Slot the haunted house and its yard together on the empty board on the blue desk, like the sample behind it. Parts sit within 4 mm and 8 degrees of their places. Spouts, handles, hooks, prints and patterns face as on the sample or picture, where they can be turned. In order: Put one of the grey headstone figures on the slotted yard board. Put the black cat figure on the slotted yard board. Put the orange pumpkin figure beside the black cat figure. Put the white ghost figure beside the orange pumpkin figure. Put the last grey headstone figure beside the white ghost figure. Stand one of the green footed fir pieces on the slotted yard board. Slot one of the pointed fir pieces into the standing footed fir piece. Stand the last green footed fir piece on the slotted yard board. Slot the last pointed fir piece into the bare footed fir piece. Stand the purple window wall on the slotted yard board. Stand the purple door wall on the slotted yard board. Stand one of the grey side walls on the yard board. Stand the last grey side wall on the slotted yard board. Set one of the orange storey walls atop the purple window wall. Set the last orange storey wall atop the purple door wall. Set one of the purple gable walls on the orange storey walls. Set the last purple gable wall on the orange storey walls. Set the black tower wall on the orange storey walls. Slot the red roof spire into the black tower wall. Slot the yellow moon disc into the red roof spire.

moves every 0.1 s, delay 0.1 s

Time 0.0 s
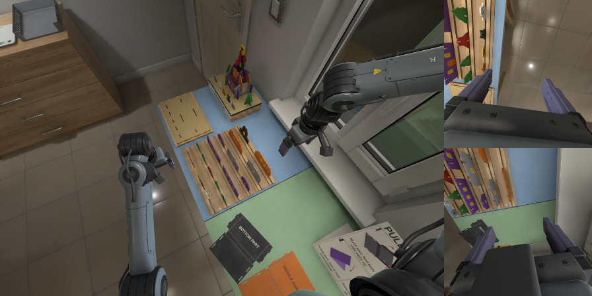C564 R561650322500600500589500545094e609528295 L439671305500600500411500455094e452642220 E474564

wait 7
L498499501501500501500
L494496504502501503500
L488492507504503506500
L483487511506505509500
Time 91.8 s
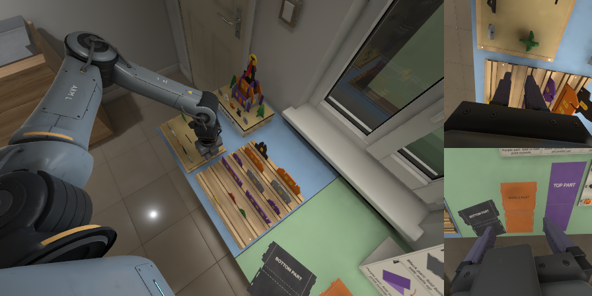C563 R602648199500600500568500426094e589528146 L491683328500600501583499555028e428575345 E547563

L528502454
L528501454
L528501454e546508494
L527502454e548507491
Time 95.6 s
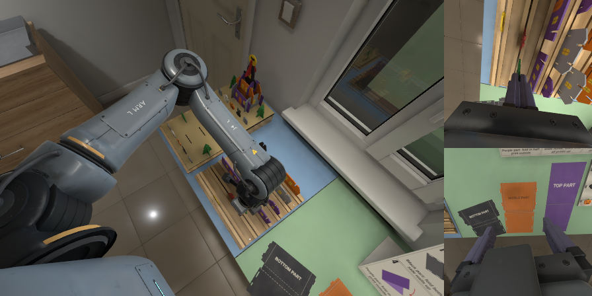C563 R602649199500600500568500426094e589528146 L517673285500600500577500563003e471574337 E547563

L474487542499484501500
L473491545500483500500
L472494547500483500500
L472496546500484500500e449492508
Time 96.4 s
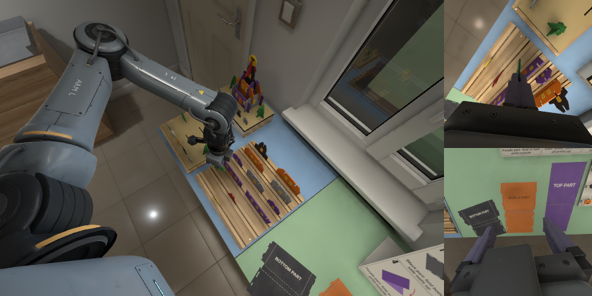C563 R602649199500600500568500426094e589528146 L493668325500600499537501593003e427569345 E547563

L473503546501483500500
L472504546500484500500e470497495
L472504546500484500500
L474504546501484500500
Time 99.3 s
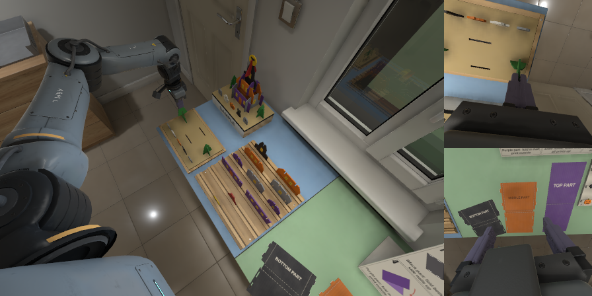C563 R602649199500600500568500426094e589528146 L449680399500600500444500583003e415576342 E547563

L500506500
L500506500
L500507499
L500507499
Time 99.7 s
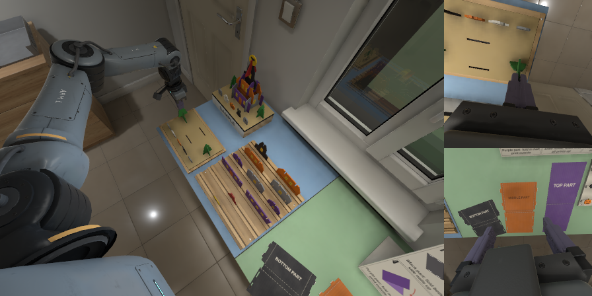C563 R602649199500600500568500426094e589528146 L449682399500600500444500583003e416577342 E547563

L500506499
L500506499e503499500
L500506499
L500506500
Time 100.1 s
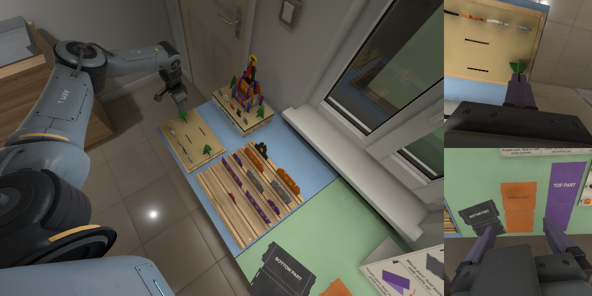C563 R602649199500600500568500426094e589528146 L449684399500600500444500583003e417578343 E547563

L499507499
L499507499
L500507499
L500507499
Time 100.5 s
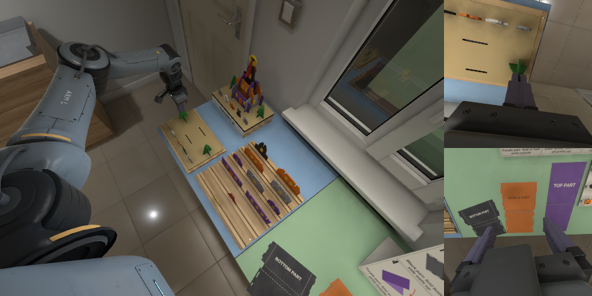C563 R602649199500600500568500426094e589528146 L449687399500600500444500583003e418579343 E547563

L500507499
L500507499
L500506499
L500506499
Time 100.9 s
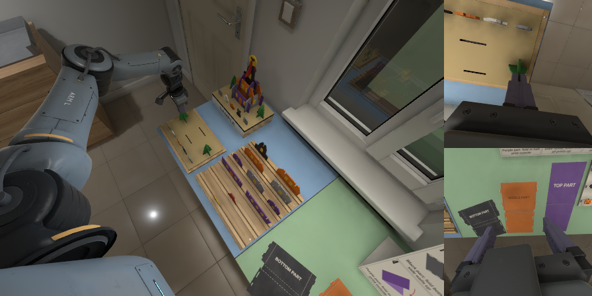C563 R602649199500600500568500426094e589528146 L449689399500600500444500583003e419580343 E547563

L500507499
L500507499
L500507499
L500506499
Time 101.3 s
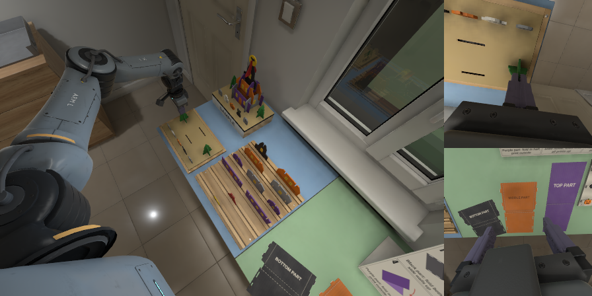C563 R602649199500600500568500426094e589528146 L449692399500600500444500583003e420582343 E547563

L500505499
L500504499
hold
hold
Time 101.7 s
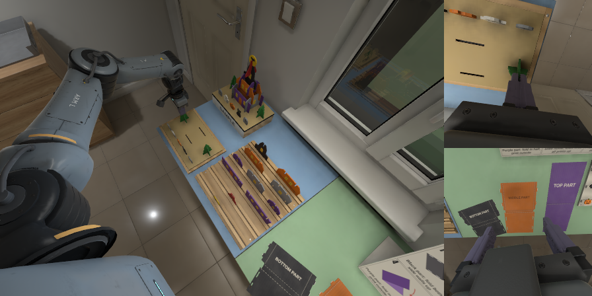C563 R602649199500600500568500426094e589528146 L449692399500600500444500583003e421582343 E547563

L500502499500501500525
hold
hold
hold
hold
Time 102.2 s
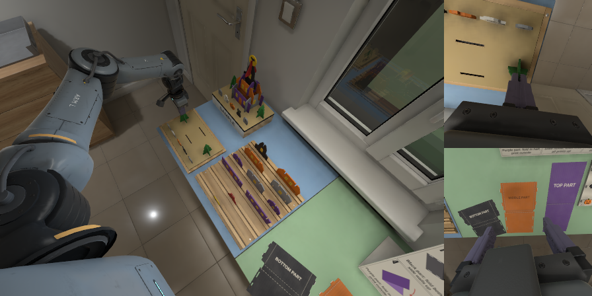C563 R602649199500600500568500426094e589528146 L449692399500600500445500583006e421582343 E547563

hold
hold
L500499500
hold
hold
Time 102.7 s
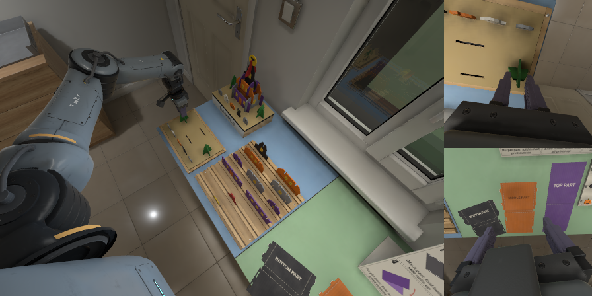C563 R602649199500600500568500426094e589528146 L449693399500600500445500583028e420582343 E547563

hold
L500494500
L500487500
L500483501
L501481499
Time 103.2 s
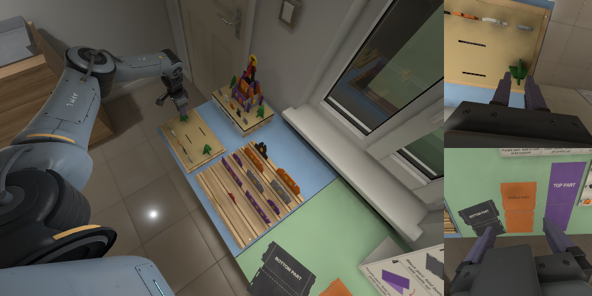C563 R602649199500600500568500426094e589528146 L449689399500600500445500583028e418580343 E547563

L505483493500504500500
L510486486500508500500
L518490476499512500500
L524493468499514500500
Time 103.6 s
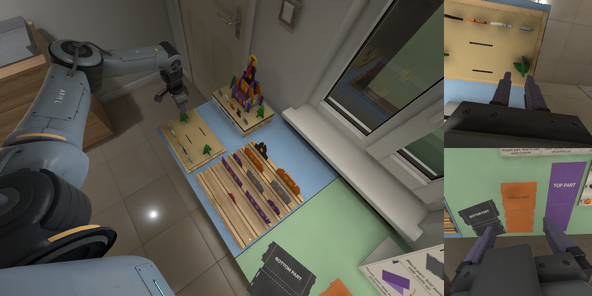C563 R602649199500600500568500426094e589528146 L452682394500600500452500588028e413576342 E547563

L529495463500515500500e494493499
L530496460500515500500e498493500
L530497459500515500500e502496501
L530499459499515500500
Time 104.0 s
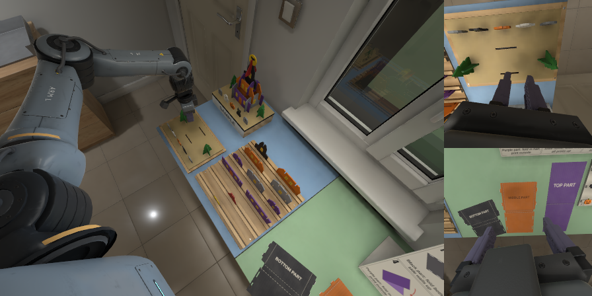C563 R602649199500600500568500426094e589528146 L465679377500600501474499596028e412573342 E547563

L531501459499515500500
L531501459500515500500
L531501459500515500500
L531502460499515500500e521501504
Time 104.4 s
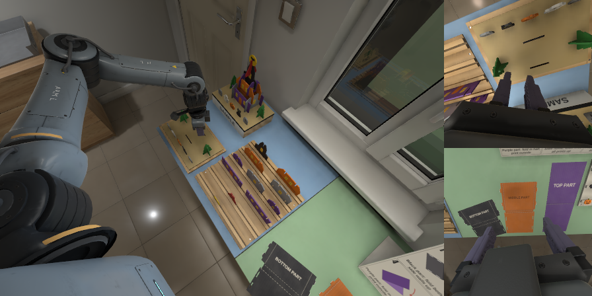C563 R602649199500600500568500426094e589528146 L478679359500600501497499600028e418574343 E547563

L531503460499515500500e525501504
L531503460500515500500e529503503
L530504459500515500500e532504502
L530504459500515499500e533505501
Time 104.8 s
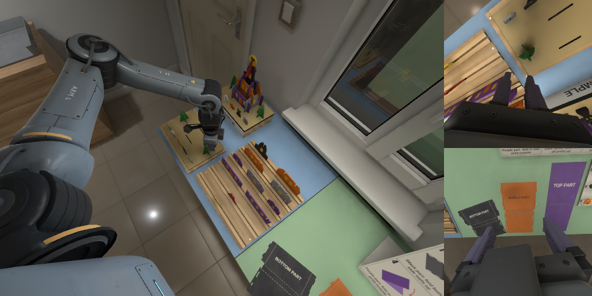C563 R602649199500600500568500426094e589528146 L492681341499600501520500598028e431576345 E547563

L530504459499515499500e536506499
L531503460499515500500e538504498
L532503460500515500500
L531504459500515500500
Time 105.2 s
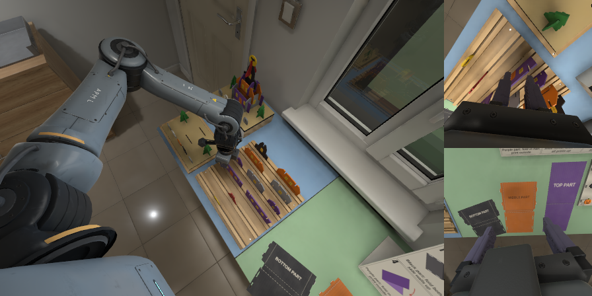C563 R602649199500600500568500426094e589528146 L506683323500600500543500590028e448578343 E547563

L530504459500515500500
L530504460500515500500
L530504460500515500500e543505484
L530504460500515500500e543504481
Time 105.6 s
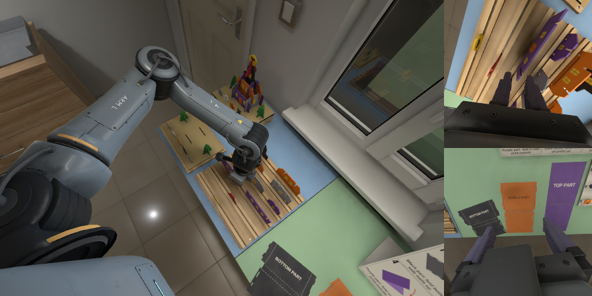C563 R602649199500600500568500426094e589528146 L521684302500600500565500576028e467581337 E547563

L529503462500515500500e540505479
L526502465500515500500e534503480
L520502474500513500500e526502483
L513502483500510500500e517501488
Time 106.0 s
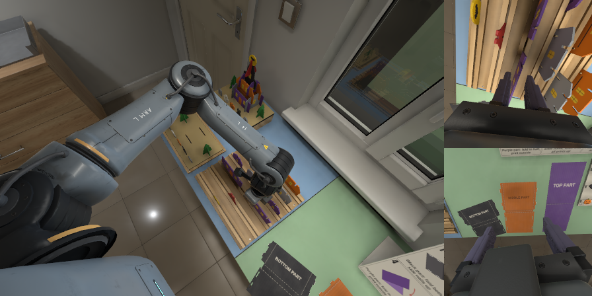C563 R602649199500600500568500426094e589528146 L533686287500600500580500560028e483583328 E547563

L506501492
L502501498
hold
hold
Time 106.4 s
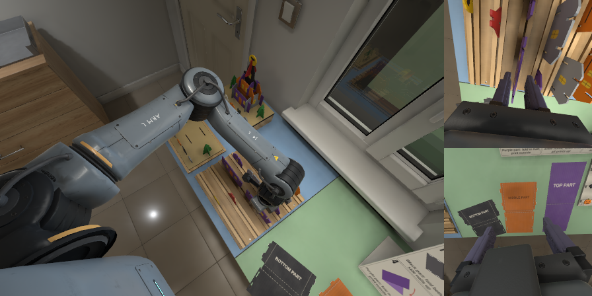C563 R602649199500600500568500426094e589528146 L534686285500600500583500556028e485583327 E547563

hold
L499505500500501500500
L499510500
L500513499
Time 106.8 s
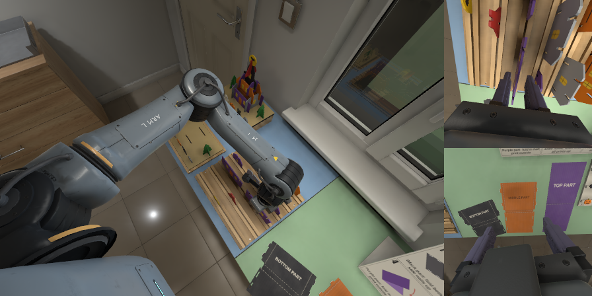C563 R602649199500600500568500426094e589528146 L534688285500600500583500555028e485584326 E547563

L500514500
L500513500
L500510500500500500472
L500507500
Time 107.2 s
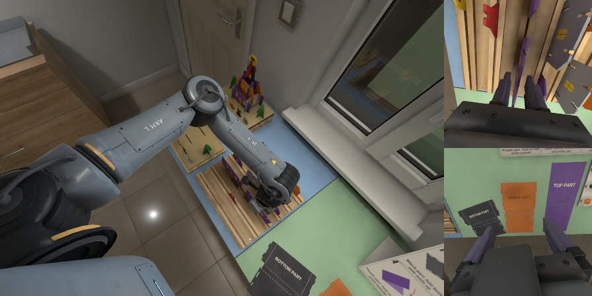C563 R602649199500600500568500426094e589528146 L534694284500600500583500555028e486588325 E547563

L500504500
hold
hold
hold
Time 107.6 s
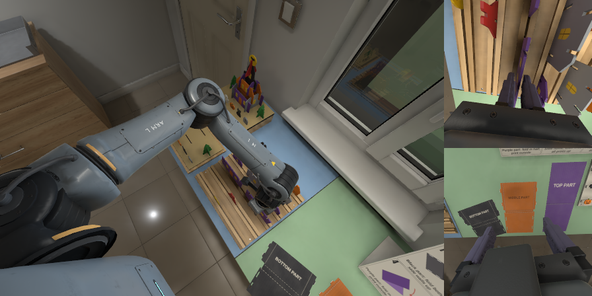C563 R602649199500600500568500426094e589528146 L534695284500600500583500555004e486589325 E547563

hold
hold
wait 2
L500494500
L500487500
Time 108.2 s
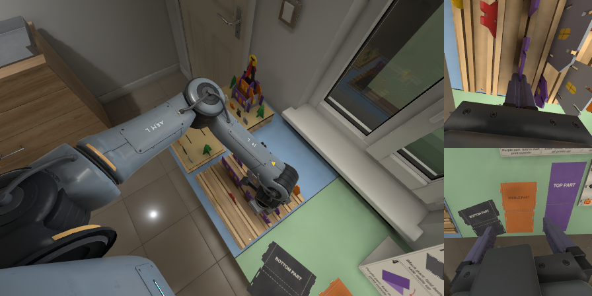C563 R602649199500600500568500426094e589528146 L534694284500600500583500555003e485588325 E547563

L500481500
L500476500
L500472500e498481506
L499470502e498478506
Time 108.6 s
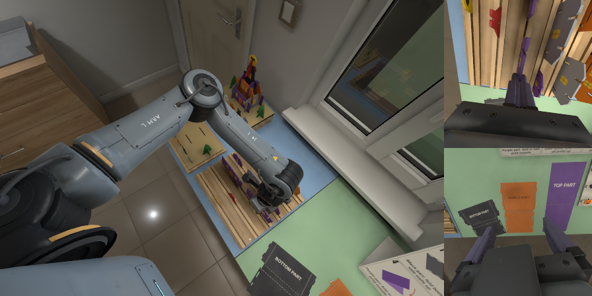C563 R602649199500600500568500426094e589528146 L534684284500600500583500555003e485582327 E547563

L496471507
L492473514
L485476524
L479480533
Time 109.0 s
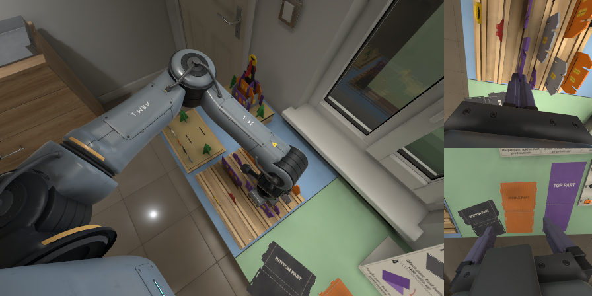C563 R602649199500600500568500426094e589528146 L530671291500600501583500555003e478573333 E547563

L475485538
L474488539
L475491540e460490515
L474494541e460491513
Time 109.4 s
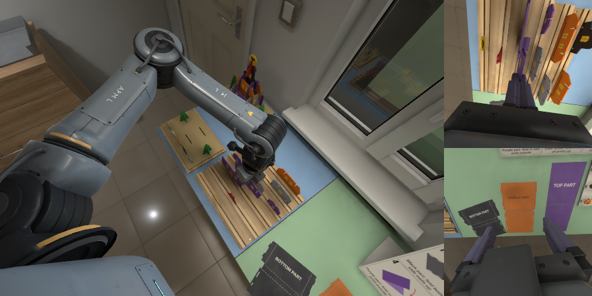C563 R602649199500600500568500426094e589528146 L519665308500600500583500555003e460568341 E547563

L474496541e460491511
L474498541
L474500541
L474502540
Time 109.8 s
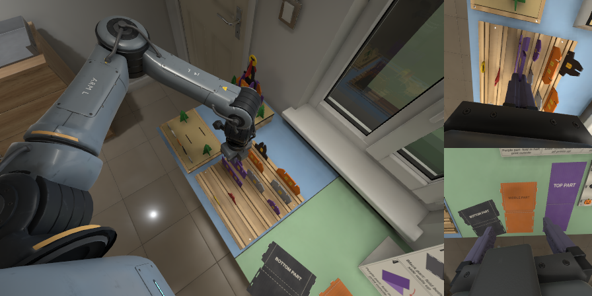C563 R602649199500600500568500426094e589528146 L507665327500600500583500555003e443566345 E547563

L475504540
L475506541
L474509541e474499500
L474511540
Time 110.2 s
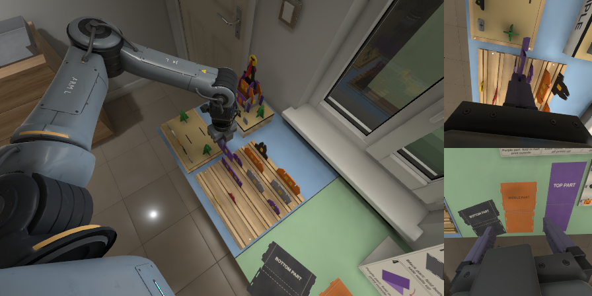C563 R602649199500600500568500426094e589528146 L496667345500600500583500555003e430567345 E547563

L474513540
L474517540
L474522541
L474525541
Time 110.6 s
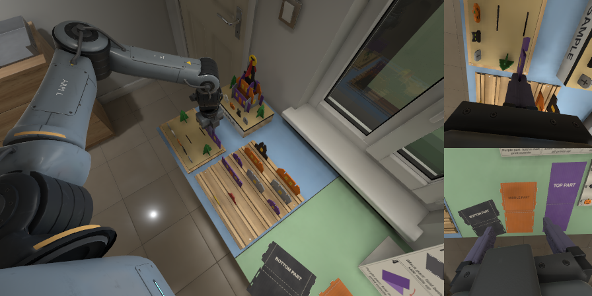C563 R602649199500600500568500426094e589528146 L484675363500600500583500555003e423570344 E547563

L476526538
L478526535e504509500
L483524527e507507500
L490520518
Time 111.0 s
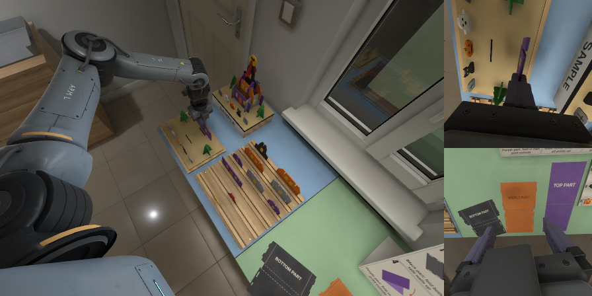C563 R602649199500600500568500426094e589528146 L474687379500600500583500555003e425574344 E547563

L495513508
L499507502
hold
hold
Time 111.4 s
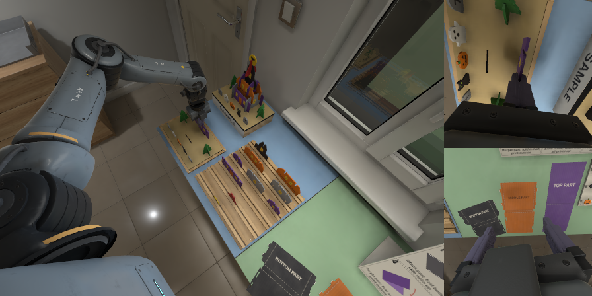C563 R602649199500600500568500426094e589528146 L473690381500600500583500555003e426576344 E547563

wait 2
L500501500
L500503499
L500505499
L500505500
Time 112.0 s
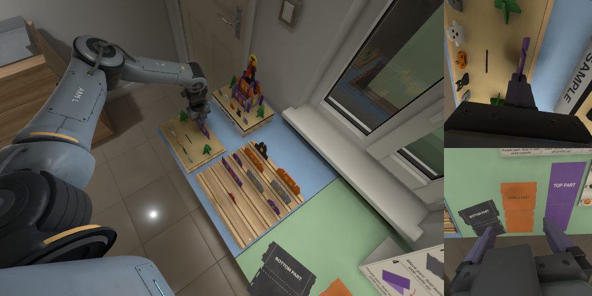C563 R602649199500600500568500426094e589528146 L473692380500600500583500555003e427577344 E547563

L500505500
L499505500
L499505500
L500505500
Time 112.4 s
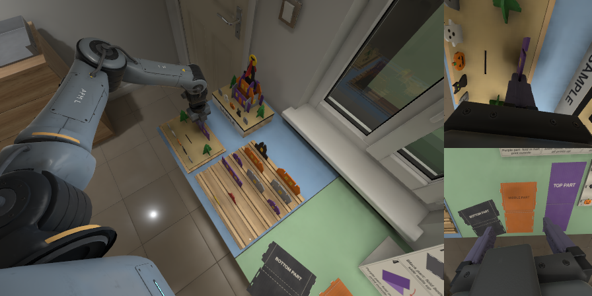C563 R602649199500600500568500426094e589528146 L473694381500600500583500555003e427578344 E547563

L500505499
L499505499
L499505499
hold
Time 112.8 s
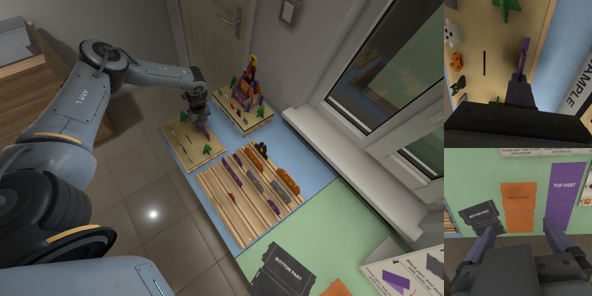C563 R602649199500600500568500426094e589528146 L473695381500600500583500556003e428579344 E547563

hold
L499502499500500500526
L499501499
hold
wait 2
